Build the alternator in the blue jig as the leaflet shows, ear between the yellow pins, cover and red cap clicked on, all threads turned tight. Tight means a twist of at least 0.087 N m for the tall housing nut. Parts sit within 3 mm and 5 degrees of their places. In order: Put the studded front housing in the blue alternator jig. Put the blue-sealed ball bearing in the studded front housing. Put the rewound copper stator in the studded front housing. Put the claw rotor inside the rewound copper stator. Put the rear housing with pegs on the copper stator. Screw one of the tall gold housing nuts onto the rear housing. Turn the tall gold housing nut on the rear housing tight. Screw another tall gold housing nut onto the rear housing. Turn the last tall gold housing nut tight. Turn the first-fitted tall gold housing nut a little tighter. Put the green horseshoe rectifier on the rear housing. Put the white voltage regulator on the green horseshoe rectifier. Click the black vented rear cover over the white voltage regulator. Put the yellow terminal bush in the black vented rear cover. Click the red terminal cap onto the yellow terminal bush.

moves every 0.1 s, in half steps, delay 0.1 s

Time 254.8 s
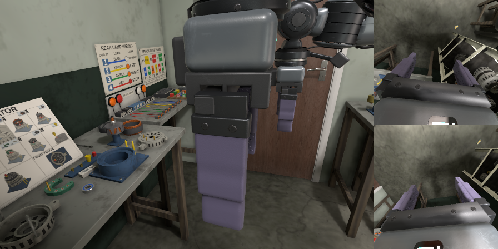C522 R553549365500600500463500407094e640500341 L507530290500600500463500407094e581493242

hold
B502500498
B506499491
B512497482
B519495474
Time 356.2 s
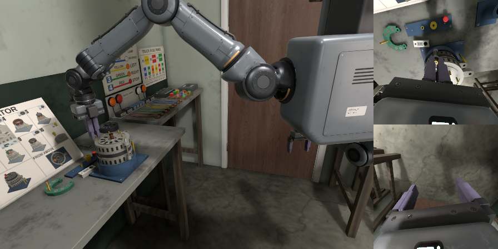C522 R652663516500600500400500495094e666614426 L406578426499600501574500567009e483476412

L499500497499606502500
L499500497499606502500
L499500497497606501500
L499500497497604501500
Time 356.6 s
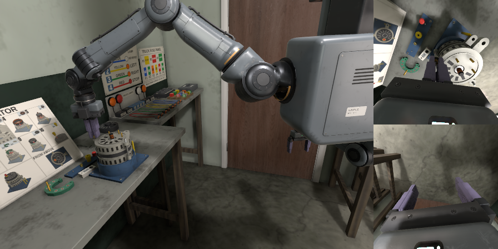C522 R652663516500600500400500495094e666614426 L406578426499600501600501492009e483478419

L498500499497604501500
L498498499499606502500
L497498498499606502500
L497498498499606502500
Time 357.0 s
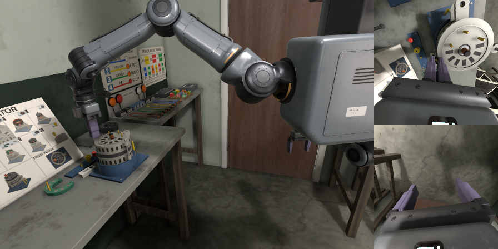C522 R653663516500600500400500495094e666614426 L406578426499600501563501422009e483481426

L497498498497606501500
L498498499497604501500
L498498499499604502500
L498498499499606502500
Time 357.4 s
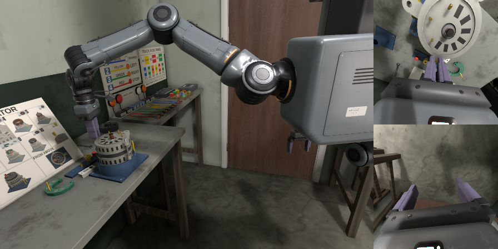C522 R653663516500600500400500495094e666614426 L406578426500600501487501401009e481487431

L498498499499582502510e494528522
L498498499499538502507
hold
hold
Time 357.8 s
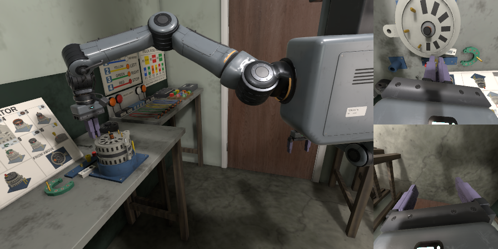C522 R653663516500600500400500495094e666614426 L406578426499600501443500418009e480492435

hold
hold
L500500500500476500500
L500502500501434498500
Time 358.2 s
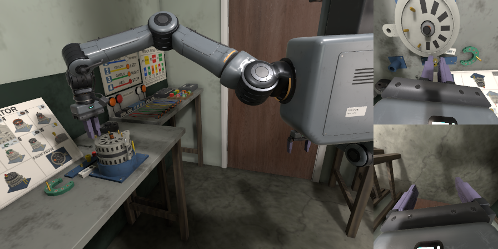C522 R652663516500600500400500495094e666614426 L406577425499600501446500416016e480491435

L500500500501404498500
L500500500500396500500
L500500500500396500500
L500500500500396500500
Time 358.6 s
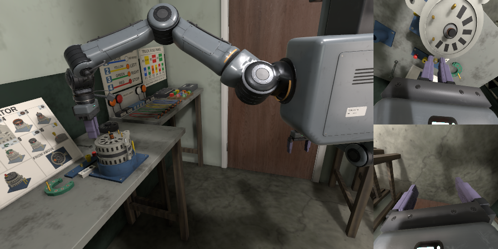C522 R652663515500600500400500495094e666614426 L406577426499600501513501401016e481487431

L500500500500396500500
L500500500500396500500
L500500500500396500500
L500500500502394501500
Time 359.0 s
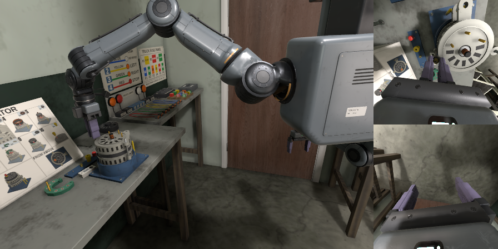C522 R652663516500600500400500495094e666614426 L406578425499600500581501441016e483482426

L500500500502394501500
L500500500500396500500
L500500500500396500500
L500500500500396500500
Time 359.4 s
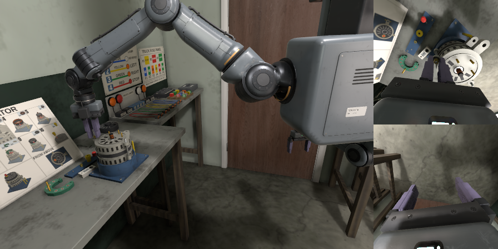C522 R652663516500600500400500495094e666614426 L406578425499600500598501518016e484478419

L500500500500396500500
L500500500500396500500
L500500500502396501500
L500500500502396501500
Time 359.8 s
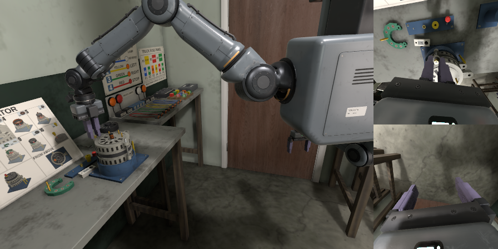C522 R652663516500600500400500495094e666614426 L406578426499600500555500583016e483476413

L500500500500396500500
L500500500500396500500e493504481
L499500502501396498500
L500500500501396498500
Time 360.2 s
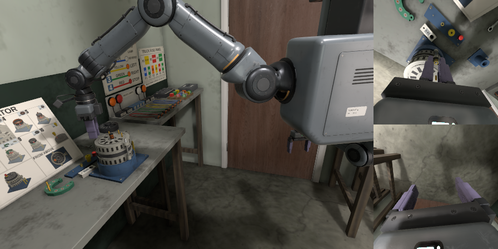C522 R652663516500600500400500495094e666614426 L406578425499600500478500598016e482477407

L500500500500396500500
L500498500500396500500
L500500500500396500500
L500500500500396500500
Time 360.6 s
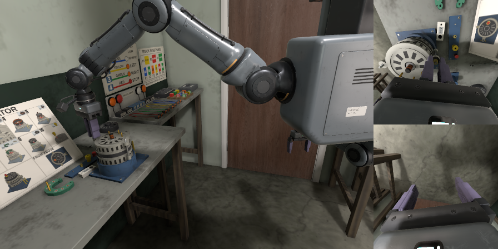C522 R652663516500600500400500495094e666614426 L406577425499600500415499552016e479479400

L500500500500420500500
L500500500500462500500
hold
hold
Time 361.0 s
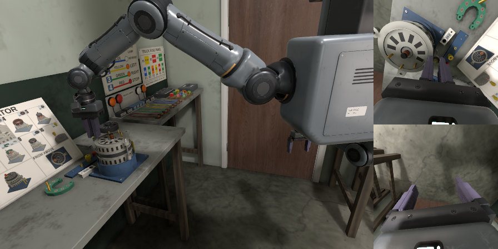C522 R652663516500600500400500495094e666614426 L406577425499600500400499507016e477482396

L500502500501502498484
hold
L500500500500500500500
hold
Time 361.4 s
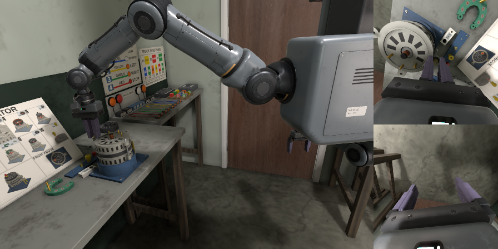C522 R652663516500600500400500495094e666614426 L406578425500600501400500508015e477483396

hold
hold
L500500500500508500500
L500500500500544500500e508486517
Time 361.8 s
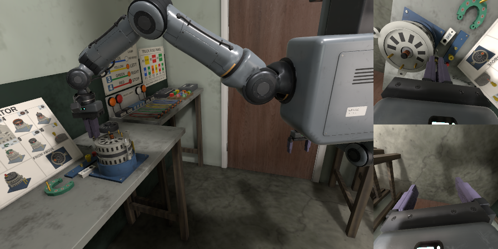C522 R653663516500600500400500495094e666614426 L406578425500600500400500509009e477483396

L498500499499584502500
L500500500499604502500
L500500500499606502500
L500500500499606502500
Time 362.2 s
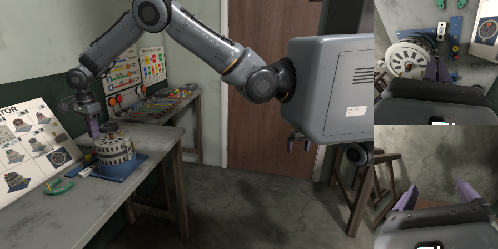C522 R652663516500600500400500495094e666614426 L406578426500600501425499566009e479479401

L500500500499606502500
L500498500499606502500
L500498500499604502500
L501498498497604501500
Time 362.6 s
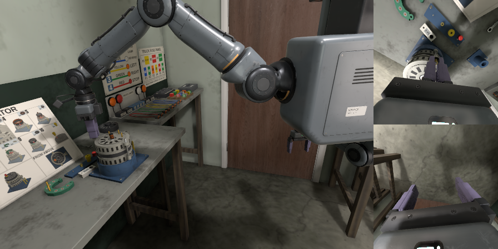C522 R652663516500600500400500495094e666614426 L406578426499600501497499600009e481477406

L501498498497606501500
L501498498498606499500
L499498497498606499500
L499498497499604502500e504506535
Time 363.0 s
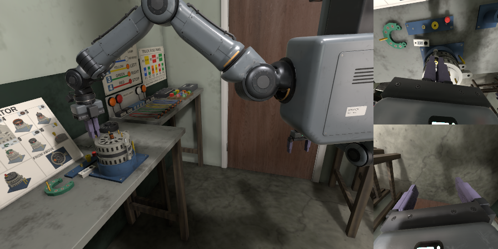C522 R652663516500600500400500495094e666614426 L406578426499600501571500571009e483476412

L499498497499604502500
L499498497497606501500
L499498497497606501500
L499498497497604501500
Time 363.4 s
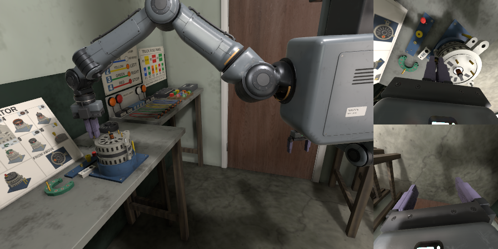C522 R652663516500600500400500495094e666614426 L406578426499600501600501498009e484478420

L498498496497604501500
L498498496499606502500
L498498496499606502500
L497498498499606502500
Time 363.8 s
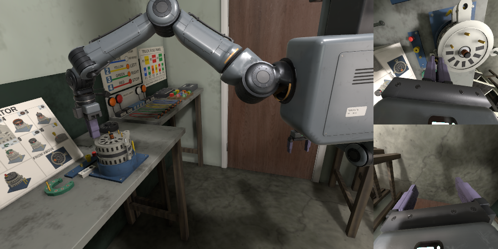C522 R653663516500600500400500495094e666614426 L406578426500600501567501426009e483481425

L497498498499604502500
L497498498499604502500
L497498498499606502500
L497498498498606503500
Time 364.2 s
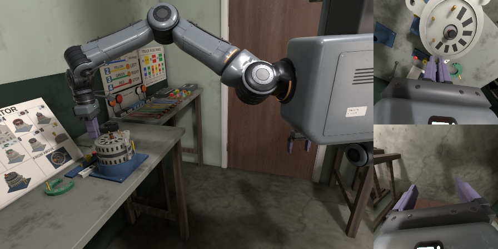C522 R653663516500600500400500495094e666614426 L406578426500600501493501400009e481486430

L497498498498598503510
L498498499497560501507
L498498499498520499500
hold
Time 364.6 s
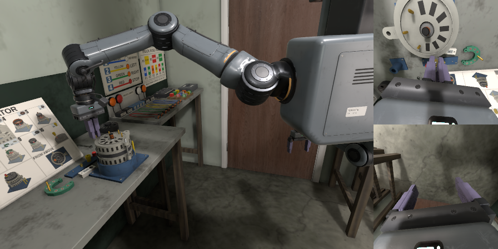C522 R652663516500600500400500495094e666614426 L406578426500600500439500420015e480491435

L498500499500492500500
L499500502500456500500
L499500502500418500500
L500500500500400500500
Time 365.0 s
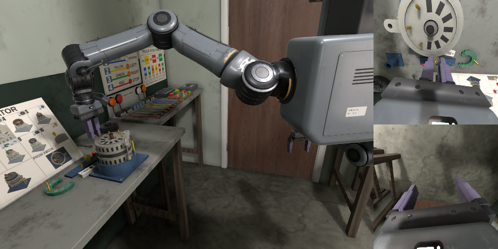C522 R653663516500600500400500495094e666614426 L406578426500600500459500409016e480490434

L501500498500398500500
L500500500502398501500e508480486
L500500500502398501500
L501500503500398500500
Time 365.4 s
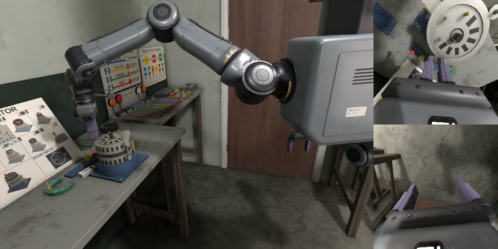C522 R652663516500600500400500495094e666614426 L406578425499600501536501407016e482485430

L502500501500398500500
L500500500500398500500
L500500500500398500500
L500500500500398500500
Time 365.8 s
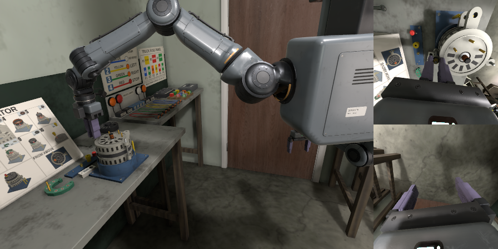C522 R652663516500600500400500495094e666614426 L406578426499600500591501459016e483481425

L500500500502398501500
L500500500502398501500
L500498500500400500500
L500500500501398498500
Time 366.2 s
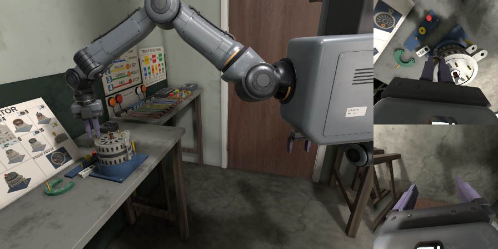C522 R652663516500600500400500495094e666614426 L406578426499600500593501536016e484477418

L500500500500406500500
L500500500500442500500
hold
hold
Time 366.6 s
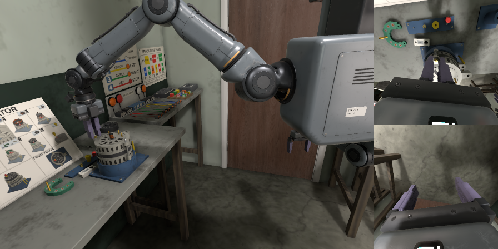C522 R652663516500600500400500495094e666614426 L406578426499600500560500580016e483476413

hold
L500500500500500500484
hold
hold
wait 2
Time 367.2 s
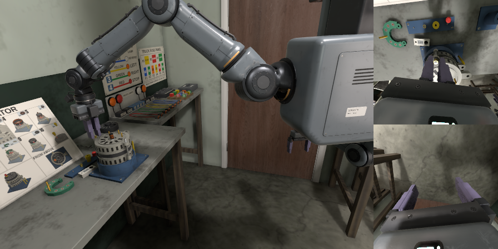C522 R652663516500600500400500495094e666614426 L406578426499600500560500580015e483476413

hold
L500500500500522500500
L500500500500562500500
L500500500499588502500
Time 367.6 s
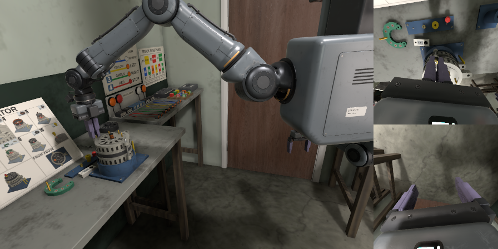C522 R652663516500600500400500495094e666614426 L406578426499600500566500575009e483476413

L500500500499596502500
L500500500498596499500
L498500499498596499500
L498500499499596502500
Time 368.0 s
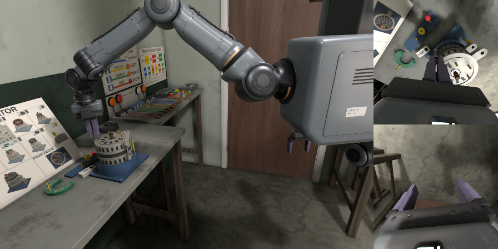C522 R652663516500600500400500495094e666614426 L406578426499600501599501515009e484478419

L498500499499596502500
L500500500499596502500e496518533
L500500500499596502500
L498500499499596502500
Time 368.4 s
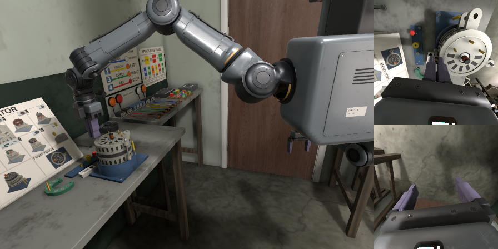C522 R653663516500600500400500495094e666614426 L406578426499600501583501444009e483481425

L498500499498596499500
L498500499497596501500
L498500499499596502500
L500498500499574502500
